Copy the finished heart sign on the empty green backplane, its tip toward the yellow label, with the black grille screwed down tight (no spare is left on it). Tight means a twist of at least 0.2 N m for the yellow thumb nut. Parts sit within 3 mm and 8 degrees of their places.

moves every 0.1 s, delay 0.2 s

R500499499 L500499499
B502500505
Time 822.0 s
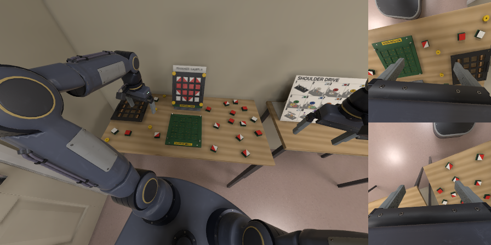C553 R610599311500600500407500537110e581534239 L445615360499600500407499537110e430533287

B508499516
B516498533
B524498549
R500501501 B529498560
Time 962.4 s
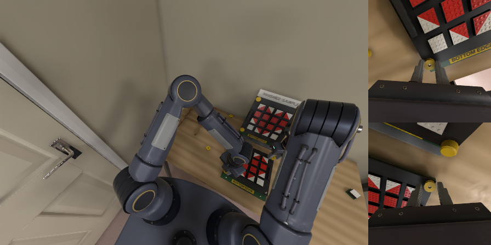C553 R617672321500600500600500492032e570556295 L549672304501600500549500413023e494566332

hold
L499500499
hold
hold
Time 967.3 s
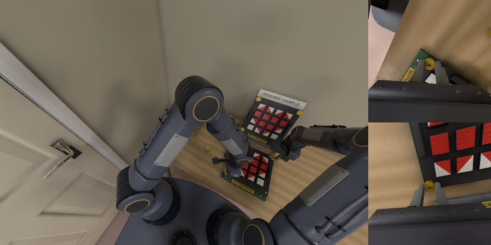C553 R618672322500600500426500567024e592553277 L549672304500600500513500599023e502551307

R498499498500556500500 L498499499499556500500
R498498498500555500500 L498499499499556499500
R498498498500554500500 L498499499499555499500
R498498498499548500500 L498499499500548500500
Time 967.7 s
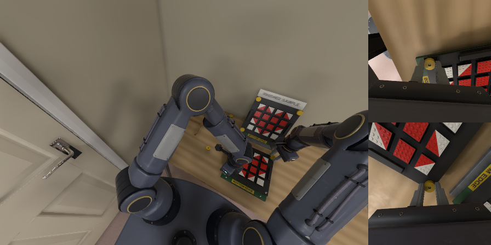C553 R618672321500600500496500600024e586552282 L549672303500600500580500560023e499555316

R498498498499541500500 L498499499500541500500
R499498498500532500500 L498499499500533500500
R499498498500524499500 L498499499500526500500
R499499498499514500500 L498499499500515500504
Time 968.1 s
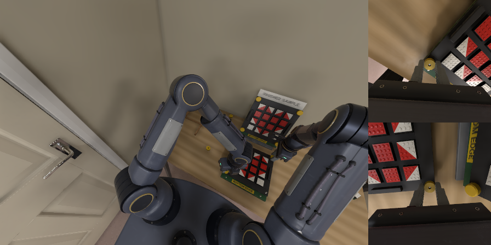C553 R617672321500600500556500583025e580553287 L549672303500600500600500501024e497559323

L497499499500507500500
hold
hold
hold
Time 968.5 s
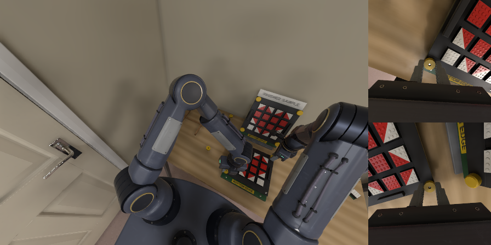C553 R618672322500600500569500572025e578553289 L549672303500600500599500484025e496560326

hold
R498499498500512500500
R498499498500524500500
R498499498500531500500
R498499498499531500500
R498499498499527500500
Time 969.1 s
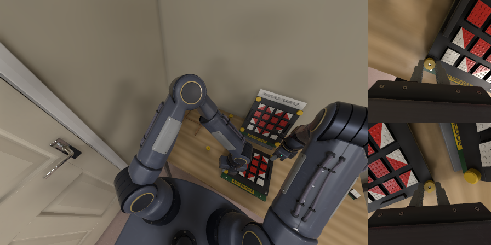C553 R618672322500600500579500561025e577554290 L549672303500600500599500484025e496560326

R498499499499522500500
R498499499500513500500
R498499499500506500500
hold
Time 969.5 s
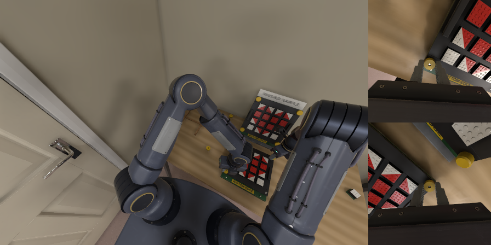C553 R618672321500600500596500527024e573555293 L549672303500600500599500484025e496560326

hold
L499499499500500500500
hold
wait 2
R498499499500501500514 L499499499500500500515
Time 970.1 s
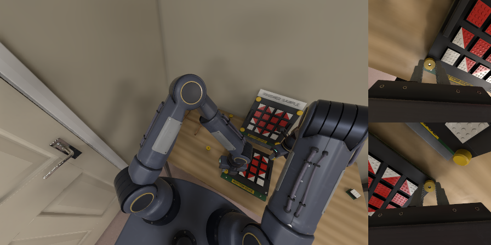C553 R618672321500600500597500522024e573555293 L549672303500600500599500484025e496560326

R498499499500501500508 L499499499500500500507
hold
R498499499500500500500
hold
L499500500
hold
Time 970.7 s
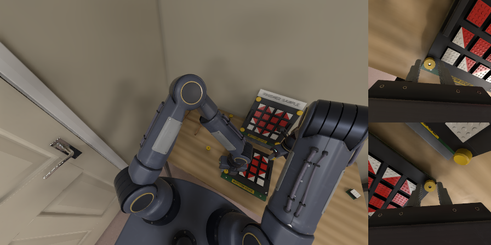C553 R618672321500600500598500522037e573555293 L549672303500600500599500484031e496560326

L498499500
hold
L498498499
L498496499
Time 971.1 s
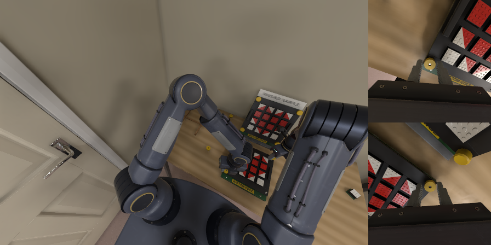C553 R618672321500600500598500522032e573555293 L549672304500600500599500484032e496560326

L499490499
L499483500
R499498500 L496483502500498500500
R499496500 L491489505500494500500
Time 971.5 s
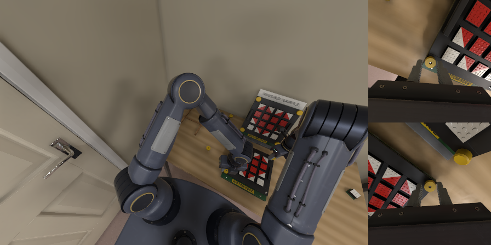C553 R618672321500600500598500522032e573555293 L549669303500600500599500484032e495559326

R499489500 L486494508500488500500
R498482499500500500510 L481494512500483500500
R490483502499494500500 L478493515500480500500
R479489506498487499500 L476493515500480500500
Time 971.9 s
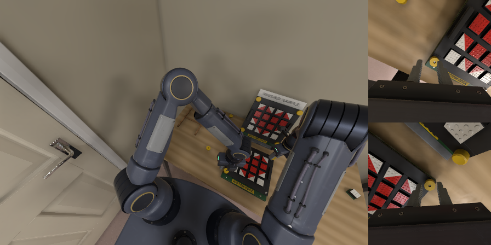C553 R618669322500600500598500522032e572554292 L545665306500600500600500495032e490556325

R463494513497476499500 L476494516500480500500
R451494518496467498500 L478495515500480500500
R444495524496461497500 L477495515500480501500
R445495528496461497500 L477495515500480501500
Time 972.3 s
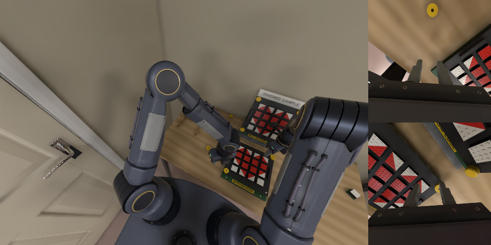C553 R607665325501600497589500545042e567550291 L536663313500600500597500524032e481551325

R447496533496460496500 L477496515500480500500
R452497536497461496500 L478497514500481500500
R456498541498462496500 L478497514500480500500
R462499546499462496500 L479497515500480500500
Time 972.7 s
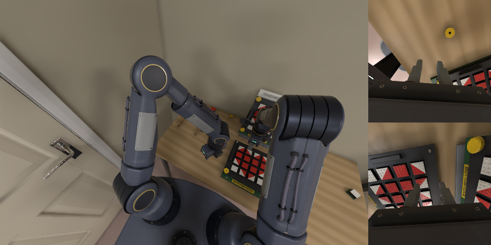C553 R585664338510599494551500586042e553550292 L527661319500600500586500551032e473547323

R470500551499461495500 L478498515500481501500
R479500556500461495500 L478499514500481501500
R489501559501461495500 L478500514500480500500
R498502560502461496500 L478500514500480500500
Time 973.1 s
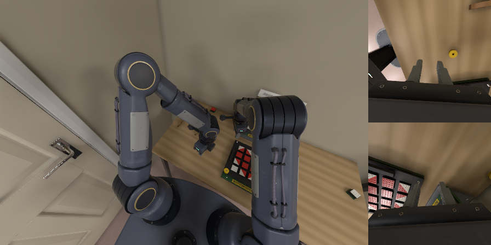C553 R571663358518598500497501600042e545555298 L518660325500600500569500573032e466544322

R507503560503460496500 L478500515501480500500
R515503559503461496500 L479500515501480501500
R519504553504464497500 L481500513500482501500
R521505546504468498500 L482501512500484500500
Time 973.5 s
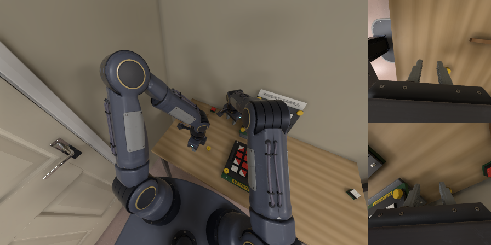C553 R571665382521597513444501583042e548566306 L509660332500600500545500589032e460542320

R518511533503476498500 L486501508500488500500
R512518520503485499500 L492500504500492500500
R506516509502492500500 L496500502
hold
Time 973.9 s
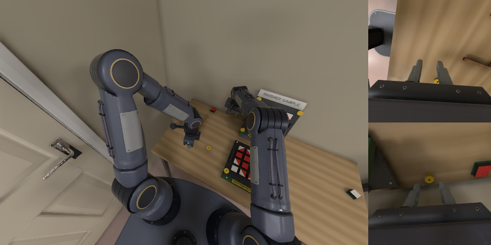C553 R577668399516596524416501554042e558580313 L503661336500600500526500597032e456542319

R501500500
hold
hold
hold
L501499499
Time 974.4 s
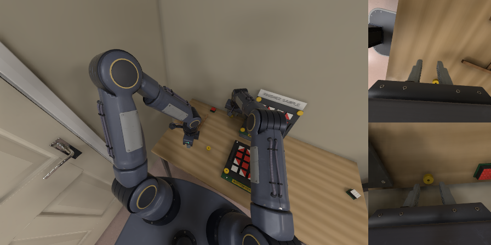C553 R579671401515595526414500550042e561584314 L502661337500600500524500597032e456542319

R501499498 L502499498
hold
hold
hold
R500499499498500501500
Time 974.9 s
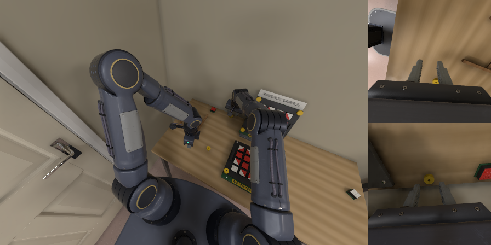C553 R579671401515595526414500550042e561584314 L503661336500600500524500597032e456542319

R500499498495500502500
R500499498493500504500
R501500498493500505500
R500502498494500504500
R500505498496500502500
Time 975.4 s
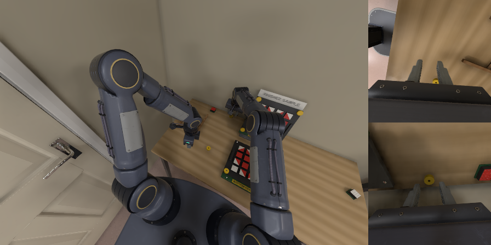C553 R579671401512597520414500550042e562588315 L503661336500600500524500597032e456542319

R500510499
R500514499
R500513499
R500509499
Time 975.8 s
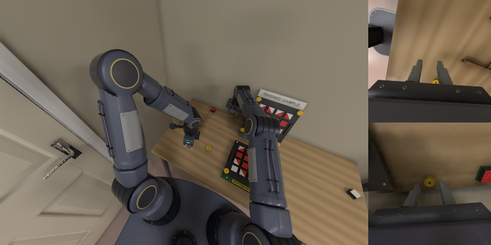C553 R579674401509599514414500550042e563595317 L503661336500600500524500597032e456542319

R500504499
hold
R500499498
R500499498500500500473
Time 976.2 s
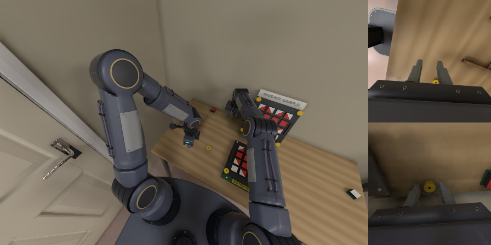C553 R579678401509599514414500550042e563598318 L503661336500600500524500597032e456542319

hold
hold
hold
hold
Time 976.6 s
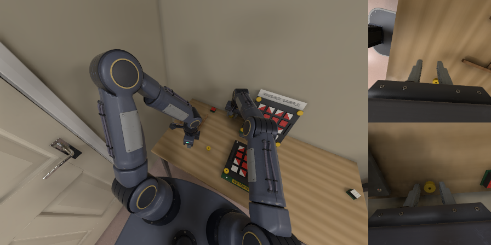C553 R579678401509599514414500550042e563598318 L503661336500600500524500597032e456542319

hold
R500497498
R498485496
R494472493
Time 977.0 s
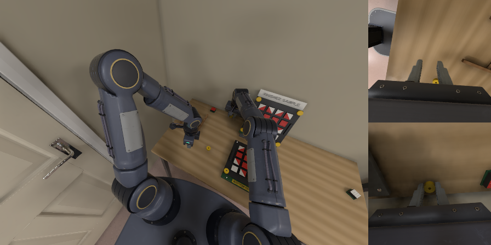C553 R579678401509599514414500550025e563598318 L503661336500600500524500597032e456542319

R486465482
R480467470
R478475458
R480486449
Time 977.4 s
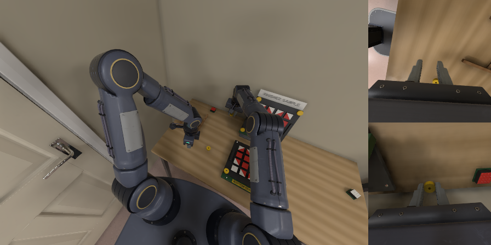C553 R576669398509599515414500550025e562586315 L503661336500600500524500597032e456542319

R486494442
R494498441
R503501441
R509504442
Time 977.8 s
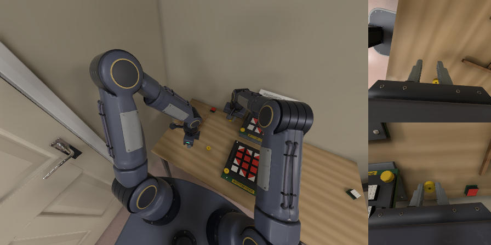C553 R569662378509598515414500550025e559563303 L503661337500600500524500597032e456542319

R513505448
R515506454
R512506469
R508507481
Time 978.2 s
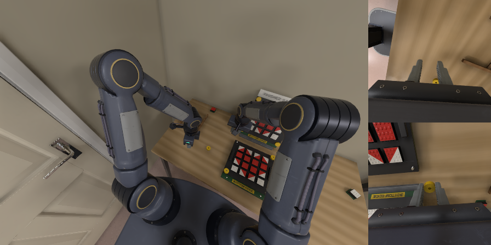C553 R571664356509599515414500550025e562550292 L503661337500600500524500597032e456542319

R504509491
R501510496
hold
R499502499
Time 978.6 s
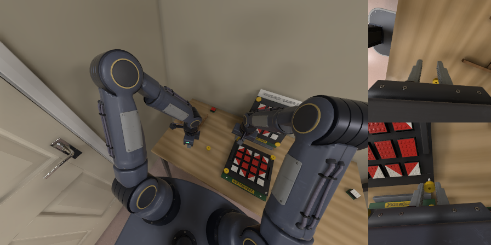C553 R575667347509599514414500551025e564548289 L503661337500600500524500597032e456542319

hold
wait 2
R500500499
R500501499
R500503499
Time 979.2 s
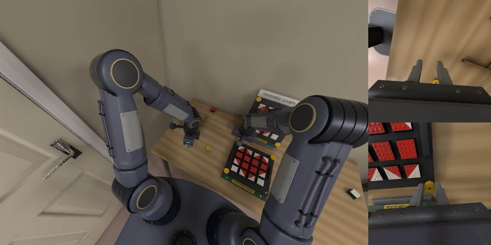C553 R575669346509599514414500551025e564549290 L503661337500600500524500597032e456542319

R499504499
R500505499
R500505499500500500515
R500503499500500500507
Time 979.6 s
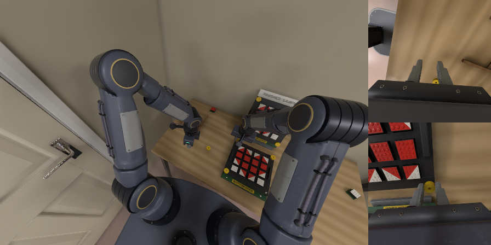C553 R575670346509599514414500551025e564550291 L503661337500600500524500597032e456542319

hold
hold
hold
hold
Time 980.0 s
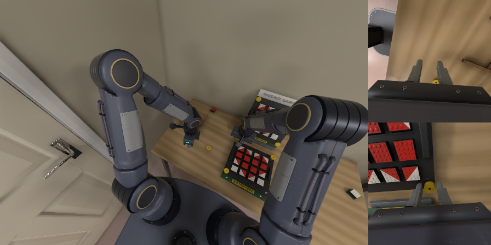C553 R575672346509599514414500551032e564551292 L503661337500600500524500597032e456542319

R500493499 L493498500500491500500
R498487499500499500510 L484497501500481500500
R488483497499496501500 L473495502500468500500
R476485495498492502500 L466495502500459500500
R459488492496487502500 L461496503500454501500
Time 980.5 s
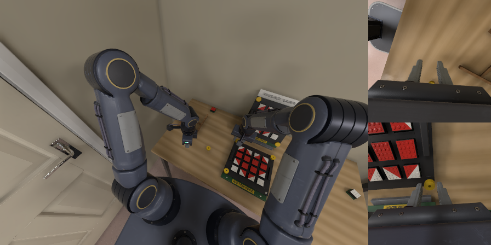C553 R574668346509599514413500550032e564549290 L498660337500600500507500600032e454541318

R447492489495482502500 L461498503500454501500
R440496488494479502500 L462500503500453500500
R439500487493479502500 L461502503500453500500
R444503488493481501500 L464503503500457501500
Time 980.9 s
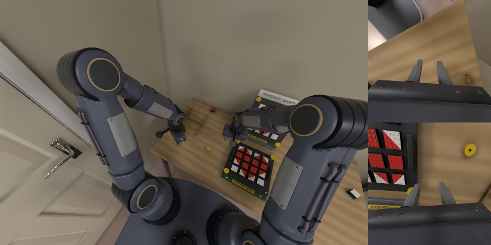C553 R557664343503599510405500531042e560546287 L483659339500600500445500584032e448537311

R453506491495484501500 L470503502500465501500
R465514493496488501500 L479502501500474501500
R479520495498492501500 L487501500500484500500
R491516497 L494500500500492500500
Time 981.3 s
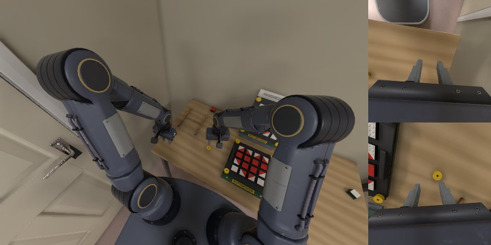C553 R535666339500600502400500505042e553547290 L469661340500600500408500540032e444536307

L499500499
R500500498500500500500
hold
R501501499
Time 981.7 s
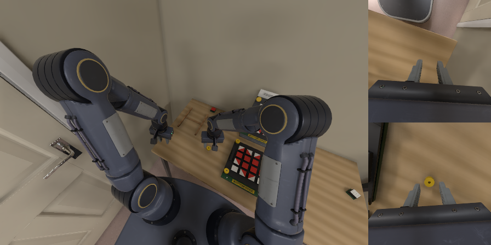C553 R531671338500600500400500500042e550551294 L467661340500600499405501530032e443536306

R501509499 L500499499
R501517499
R501517499
R501511499500500500473
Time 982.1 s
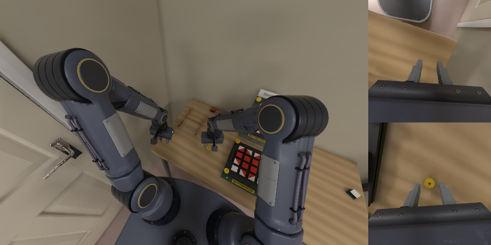C553 R531674338500600500400500500042e549552295 L467661340500600499405500531032e443536307

R500504499
R500501499
hold
hold
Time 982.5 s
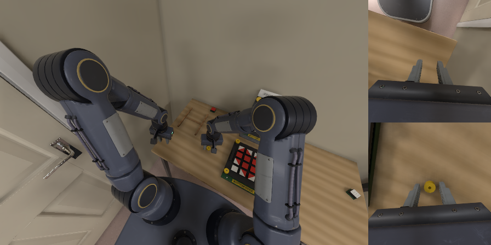C553 R531678338500600500400500500042e548555297 L467661340500600499405500531032e443536306

hold
R501498498
R503486496500498500500
R507473493500493500500
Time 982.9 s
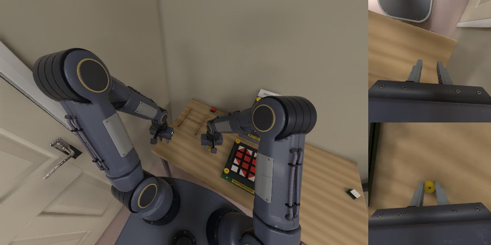C553 R532678338500600500400500500024e548555297 L467661340500600499405500531032e443536306

R516466484500484500500
R526467474500474500500
R536477464500465500500
R542487459499459500500
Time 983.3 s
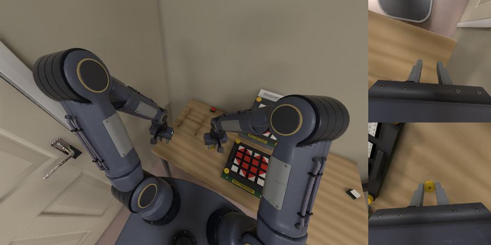C553 R536668334500600500401500485024e553548291 L467661340500600499405501531032e443536306

R544495456499456500500
R544497456499456500500
R543498457500456500500
R543499458500456500500
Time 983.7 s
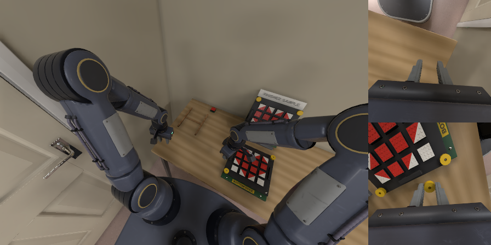C553 R553663317500600500426500432024e570541277 L467661340500600499405501531032e443536306

R543500457500455500500
R543501457500456500500
R543503457499456499500
R543504457499456499500
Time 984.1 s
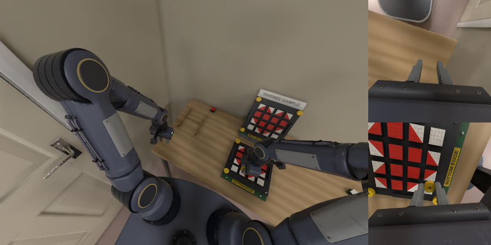C553 R570662300499600500480500402024e584539261 L467661340500600499405500531032e443536307

R538504461500460500500
R533504466500465500500
R523505476500475499500
R514506485500485499500
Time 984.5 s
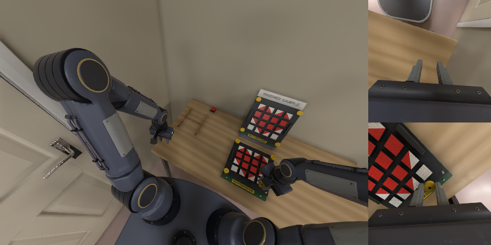C553 R587664284499600500538501408024e590538245 L467661340500600499405500531032e443536307

R506508493500493500500
R502509497
R500506500500499500500
R499502500
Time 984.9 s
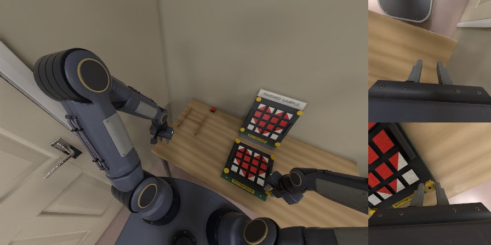C553 R593667278500600500556500417024e592539241 L467661341500600499405500531032e443536307

R499500499
hold
hold
R500501499
R501502500
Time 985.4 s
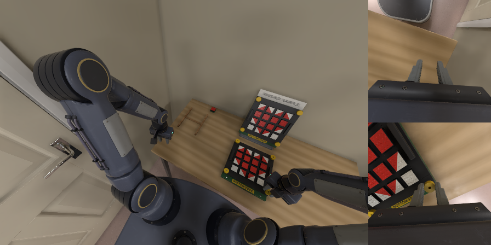C553 R593669278500600500556500417024e593540243 L467661340500600499405500531032e443536307

R500503500
R500504500
R500505499
R500505499
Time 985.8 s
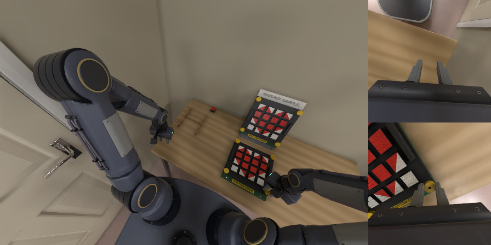C553 R593670279500600500556500417024e594541244 L467661340500600499405500531032e443536307

R499503499
hold
hold
L511499500500494500500
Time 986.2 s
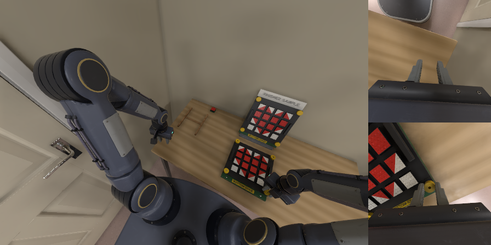C553 R593671279500600500556500417023e595542246 L467661340500600499405500531032e443536307

L524498500500488500500
L542498502500480501500
L553498503500474500500
L561498503500470500500
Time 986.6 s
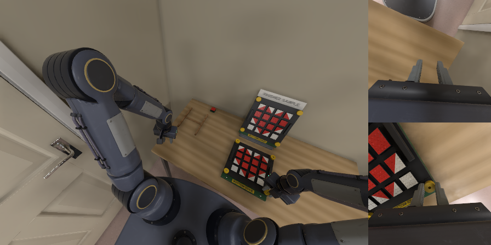C553 R593671279500600500556500417023e595542246 L473661341500600499402500520032e446536308

L561498502501469500500
L561499502501470500500
L561500503500470499500
L562501503500469499500
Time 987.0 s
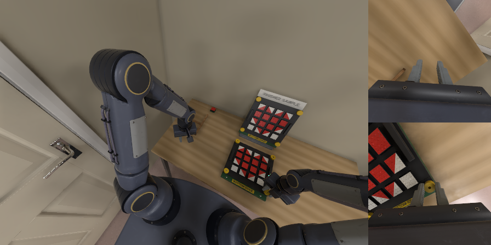C553 R593671279500600500556500417023e595541246 L498660342499600500402499478032e463537311

L560502503500470499500
L562503503500469499500
L562504503500469500500
L560504503500470500500
